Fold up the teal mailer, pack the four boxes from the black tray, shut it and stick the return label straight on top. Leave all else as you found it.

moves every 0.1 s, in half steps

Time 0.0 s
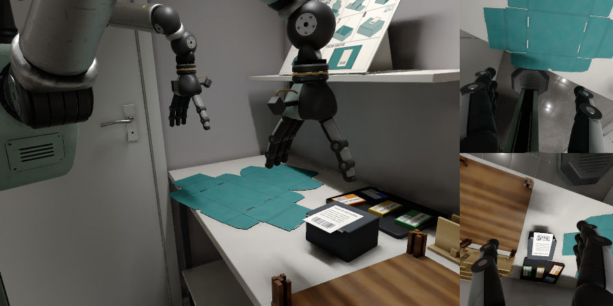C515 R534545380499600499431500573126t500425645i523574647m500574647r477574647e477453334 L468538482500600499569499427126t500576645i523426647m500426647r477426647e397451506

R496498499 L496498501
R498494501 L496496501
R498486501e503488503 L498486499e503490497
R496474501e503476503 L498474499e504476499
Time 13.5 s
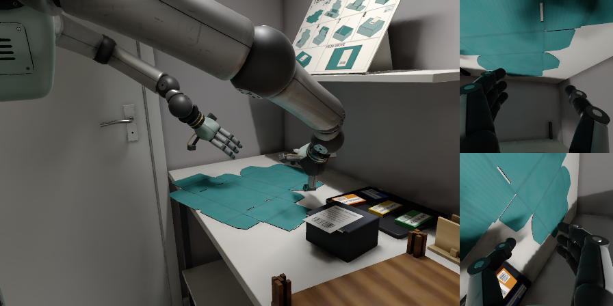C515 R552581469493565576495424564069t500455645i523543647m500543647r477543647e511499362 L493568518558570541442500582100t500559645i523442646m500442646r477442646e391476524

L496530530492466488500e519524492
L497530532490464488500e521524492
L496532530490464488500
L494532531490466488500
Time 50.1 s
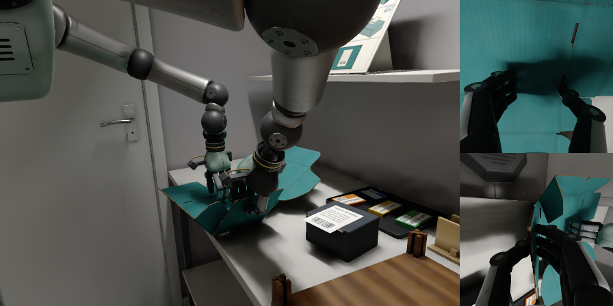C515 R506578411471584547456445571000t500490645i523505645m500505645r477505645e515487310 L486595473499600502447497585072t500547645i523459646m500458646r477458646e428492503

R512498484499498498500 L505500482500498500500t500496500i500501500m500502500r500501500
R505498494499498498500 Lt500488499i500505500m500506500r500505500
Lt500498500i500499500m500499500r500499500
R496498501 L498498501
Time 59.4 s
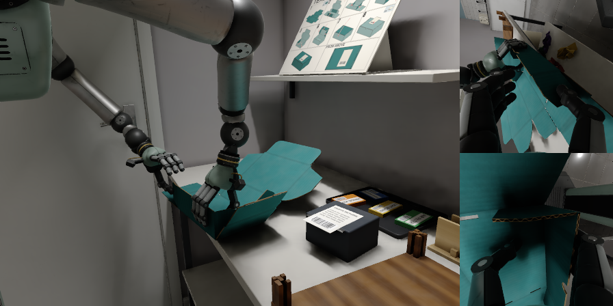C515 R484596433470594481421465449051t500467643i523536647m500536647r477536647e504484387 L452582477560547435468588535070t500544645i523457647m500457646r477457646e356488519

L568504491512528511500
L566500470513526509500
L557498454508516506500t500501500
L546498443503506503500
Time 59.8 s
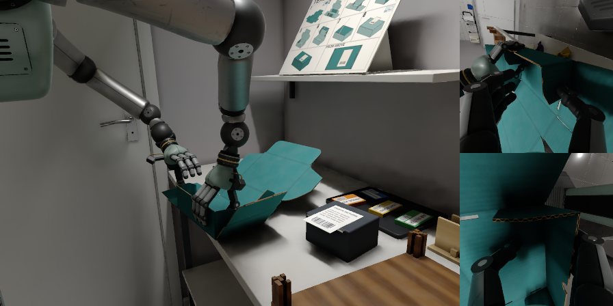C515 R484596433470593481421464449051t500467643i523536647m500536647r477536647e504484387 L465583471546555430470583546071t500545645i523457647m500457646r477457646e373492520

L528500438
L510500435
L489500434t500499500
L479500442
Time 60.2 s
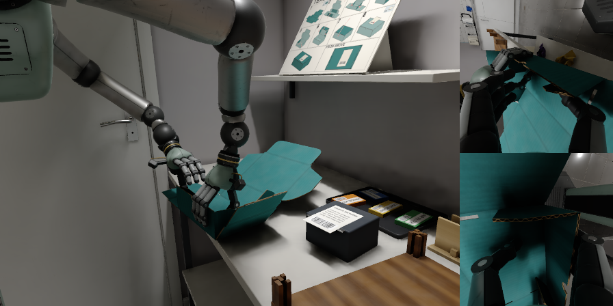C515 R484596433470593481421465449051t500467643i523536647m500536647r477536647e504484387 L468583458545556430470583547071t500546645i523457647m500457646r477457646e375495519

L484500465
L496500495500502500500
L511500532t500498500
L518500570t500498500
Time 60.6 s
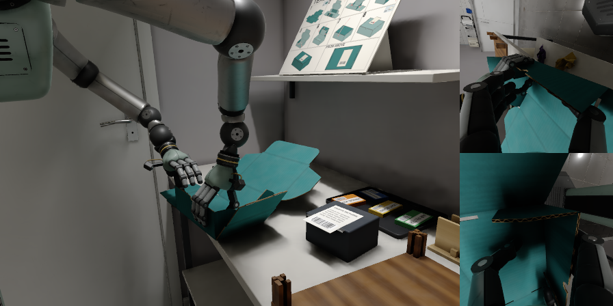C515 R483596433470594481422465449051t500468643i523536647m500536647r477536647e504484387 L467583457545556430470583547071t500545645i523457647m500457646r477457646e375495519

L499498590t500498500
L473498593t500499500e484474509
L469492593498498499500e482470509
L478486590498500499500
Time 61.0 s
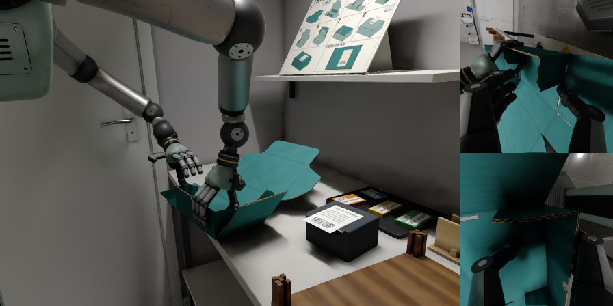C515 R483596433470594481422465449051t500468643i523536647m500536647r477536647e504484387 L464582478545555430470583546070t500544645i523457647m500457646r477457646e372490521

L499488584501504496500
L520494582504506493500
L541502576507508490500
L556506569508512485500
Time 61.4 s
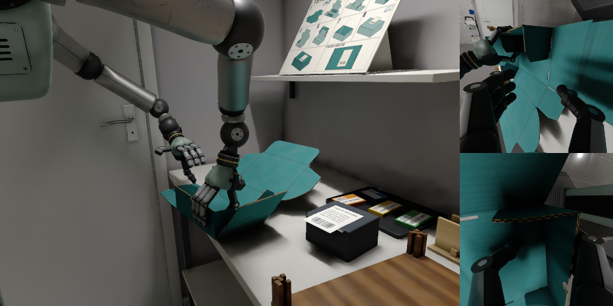C515 R483596433470594481422465449051t500468643i523536647m500536647r477536647e504484387 L466581494545554429476584549070t500544645i523457647m500457646r477457646e379489521

L561514559510516483500
L562522549511516480500
L555526532510518478500
L548528513511518480500
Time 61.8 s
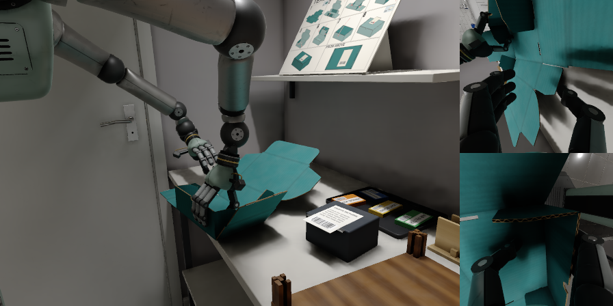C515 R483596433470593481422465449051t500468643i523536647m500536647r477536647e504484387 L480585507544552427497582556070t500544645i523457647m500457646r477457646e400494516

L551526481510516483500
L543518454505508490500
L506492450499496504500
L467464460496486516500
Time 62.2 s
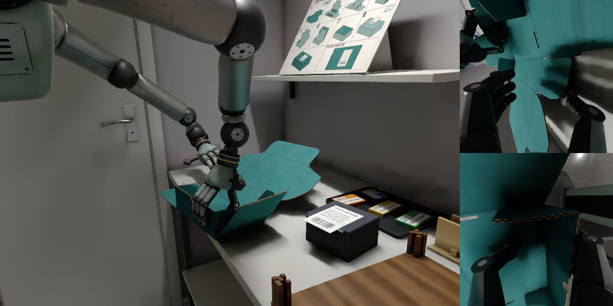C515 R483596433470593481422464449051t500468643i523536647m500536647r477537647e504484387 L487588500543552426505581559070t500544645i523457647m500457646r477457646e406497513

L462452461495484518500
L474452453494482521500t500501500
L496460445492482521500
L513468436493484519500t500499500e477492507
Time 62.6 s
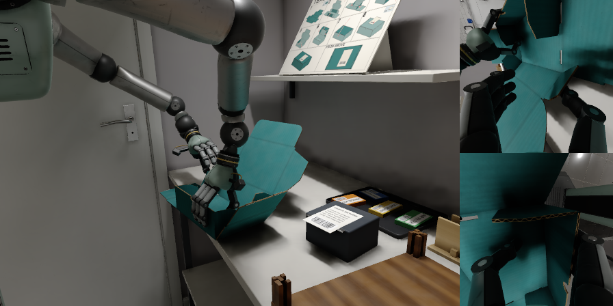C515 R483596433470594480422465449051t500468643i523536647m500536647r477536647e504484387 L482579491545555430485582555072t500547645i523457647m500457646r477457646e389491520

L523486435495492512500e499500498
L532498439t500497500e518514491
L540514445e537524485
L545528455e548524480
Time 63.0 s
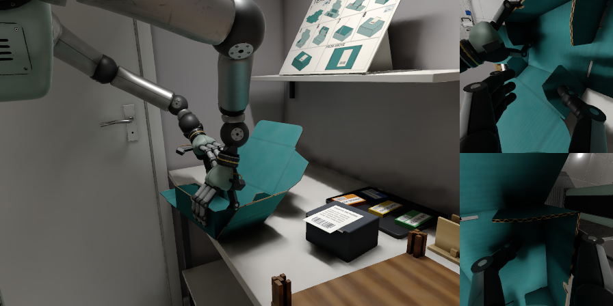C515 R483596433470594481422465449051t500468643i523536647m500536647r477536647e504484387 L488578478544556430479582552071t500546645i523457647m500457646r477457646e392493518

L545540470t500497500
L539544482
L520528490
L502502499t500501500
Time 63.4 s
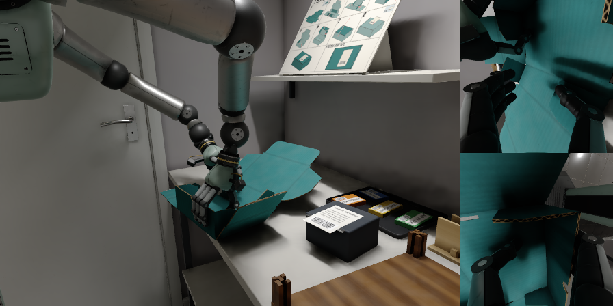C515 R483596433470593481422465449051t500468643i523536647m500536647r477536647e504484387 L496586473544556430479583552067t500542645i523457647m500457646r477457646e401499514

L475470516
L456446534t500503500
L448450559
L454468572499500498500
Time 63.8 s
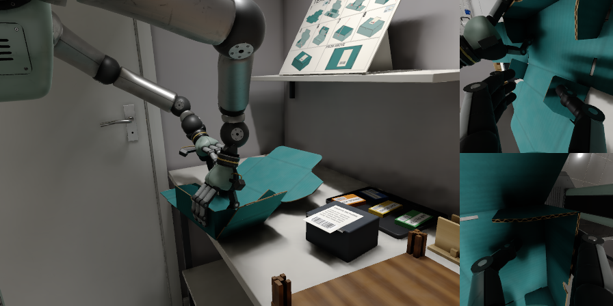C515 R483596433470594481422465449051t500468643i523536647m500536647r477536647e504484387 L488577481545556430479582552069t500543645i523457647m500457646r477457646e392493519

L473486566500506494500
L498500549499512488500
L529518527499518484500
L542534509501520483500
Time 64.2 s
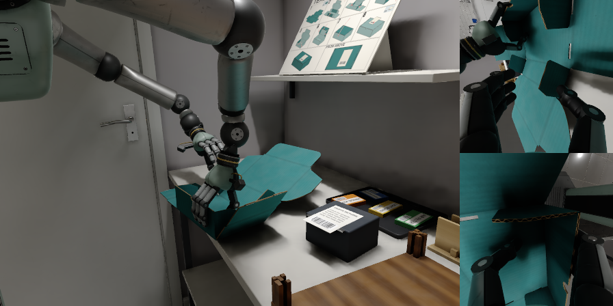C515 R483596433470594481422465449051t500468643i523536647m500536647r477536647e504484387 L487578492544552426490584553070t500544645i523457647m500457646r477457646e397492518

L531522499500514487500
L510506497501504496500
hold
hold
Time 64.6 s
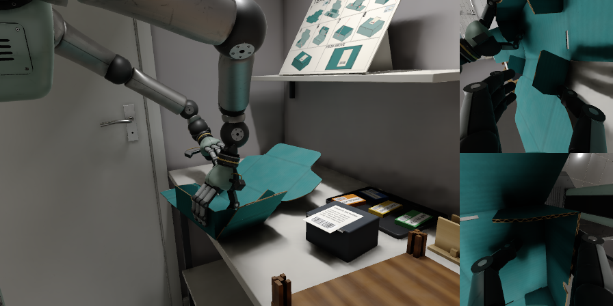C515 R483596433470594481422465449051t500468643i523536647m500536647r477536647e504484387 L491581492542550424498584554070t500544645i523457647m500457646r477457646e404494515

hold
hold
L503500497
L505498494
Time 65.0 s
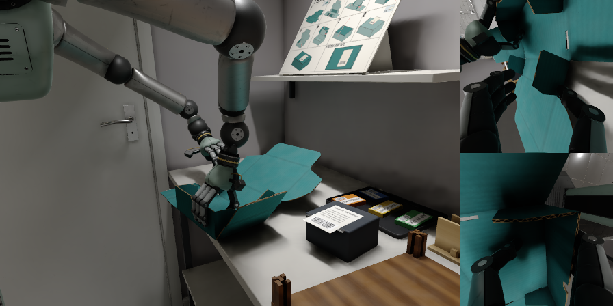C515 R483596433470594481422465449051t500468643i523536647m500536647r477536647e504484387 L491581492542550424498584554070t500544645i523457647m500457646r477457646e404494515

L503498495
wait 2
Lt500502500i500498500m500498500r500498500
Lt500515500i500485500m500486500r500485500
Lt500536495i500465496m500470497r500464496
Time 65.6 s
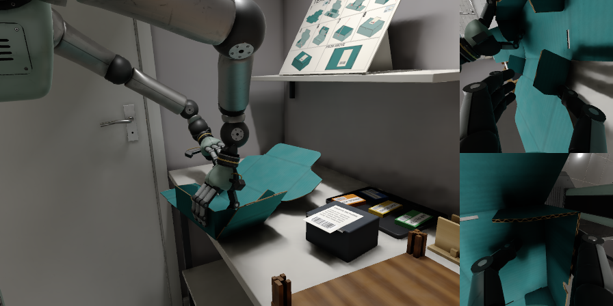C515 R483596433470594481422465449051t500468643i523536647m500536647r477536647e504484387 L492581492542550424498584554076t500547645i523454647m500454647r477454647e404494515

Lt500550485i500450486m500455489r500453489
Lt500546480i500455482m500459486r500457483
Lt500530483m500471486r500472484
Li500488491m500484490
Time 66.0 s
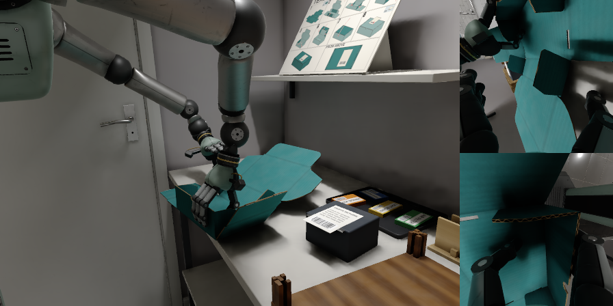C515 R483596433470594481422465449051t500468643i523536647m500536647r477536647e504484387 L492581492542550424498584554126t500594632i523402632m500407635r477404633e404494515

Lt500508493m500491493
Lt500508493m500495496
Lt500505495i500500499m500501500r500501500
L508502493t500500501i500504502m500505503r500505503
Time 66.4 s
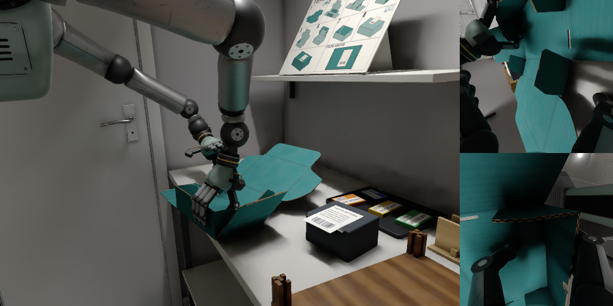C515 R483596433470594481422465449051t500468643i523536647m500536647r477536647e504484387 L492580492542550424498584554126t500599628i523400630m500400630r477400630e404494515

L522502483500498500500t500498502i500506503m500506503r500506503
L532502468t500497503i500506503m500506503r500506503
L534506459t500496504i500504502r500504502
L531504456t500496503m500502501
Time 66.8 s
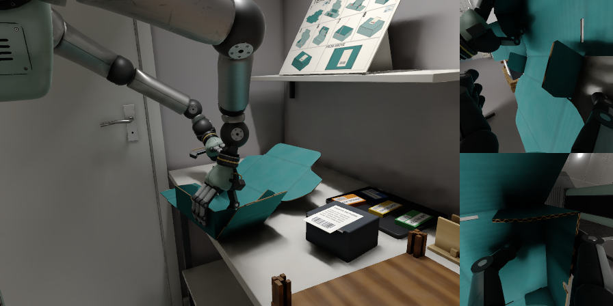C515 R483596433470594481422465449051t500468643i523536647m500536647r477536647e504484387 L497580487543550425497584555126t500597630i523408634m500408634r477408634e407495513

L523500458t500496504r500501501
L502496464500502494500t500499501i500502502m500502502r500502502
L475490470504508486500t500497502i500504502m500503502r500504502
L457490475510512483500i500504502m500503502r500504502
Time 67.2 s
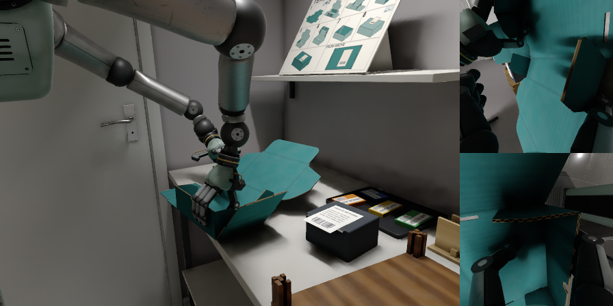C515 R483596433470593481422464449051t500468643i523536647m500536647r477536647e504484387 L499580480543550425501583556126t500595631i523409635m500409635r477409635e404496514

L460492476515516479500t500497502i500499499m500499499r500499499
L467498479515516479500
L469502480515516479500t500499502
L467504480517516478500
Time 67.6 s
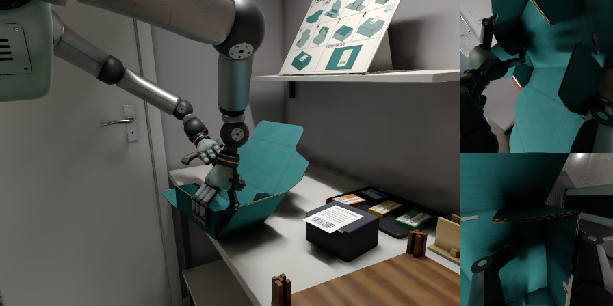C515 R483596433470593481422465449051t500468643i523536647m500536647r477536647e504484387 L490579476543552426522573564126t500594632i523409635m500409635r477409635e396493518

L470504482517512478500t500498502
L472506481517510480500t500496503e476490509
L476504482517510480500
L476502482517510480500
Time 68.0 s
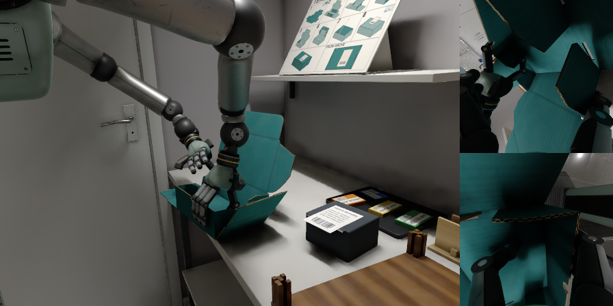C515 R483596433470594481422465449051t500468643i523536647m500536647r477536647e504484387 L483580473545555430538559571126t500594633i523409635m500409635r477409635e389491520

L476504482517508480500t500496502
L477504484517510480500
L477504484517510480500
L478506488517512480500
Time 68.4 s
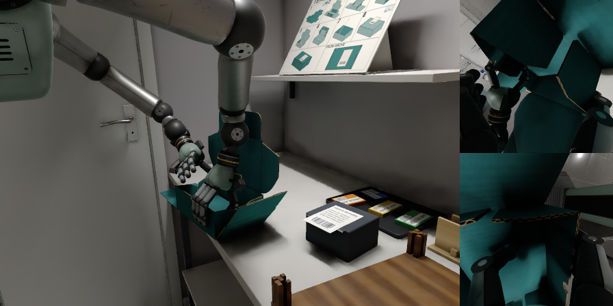C515 R483596433470594481422465449051t500468643i523536647m500536647r477536647e504484387 L478582470549557434551542575126t500593633i523409635m500409635r477409635e383490521

L479512494515516479500
L483514499513516482500
L487514500512514484500t500497503
L489510499509510489500
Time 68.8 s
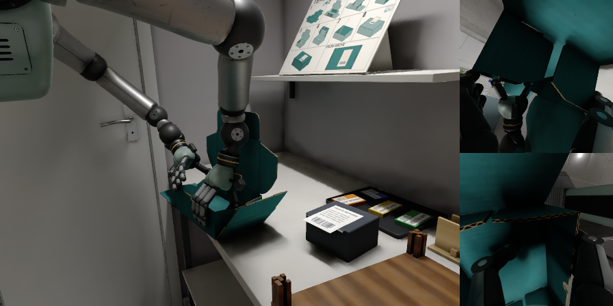C515 R483596433470593481422465449051t500468643i523536647m500536647r477536647e504484387 L475585470550557435564526572126t500594632i523409635m500409635r477409635e381490521

L495504497t500496503
hold
Lt500495503
Lt500496503i500499500m500499500r500499500
R493506490497498503500 Lt500499501i500497499m500497499r500497499
R485492486 L499502496
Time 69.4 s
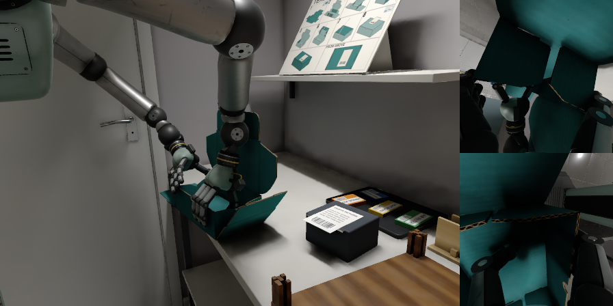C515 R483596433471594480422465449051t500467643i523536647m500536647r477536647e504484387 L474585470550557435565524572126t500594633i523407634m500407635r477407635e381490521

R480480481497498505500
R477470480 L499500496t500499501
R480446483t500501500i500503500m500503500r500504500 Lt500499500
R490416486500500500500t500498500i500507500m500506500r500507500 Lt500500499i500501500
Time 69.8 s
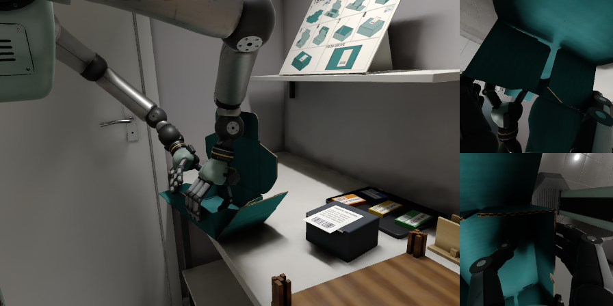C515 R479589430469593479423463448057t500460645i523534647m500534647r477534647e508480383 L474585470550557435565524572126t500594633i523405633m500406634r477406634e381490521

R504402484502504499500t500495500i500509500m500509500r500509500
R514404477502514499500t500495500
R523426470504524499500 Lt500501500
R529460464508530498500e536476423 Lt500499501i500501501
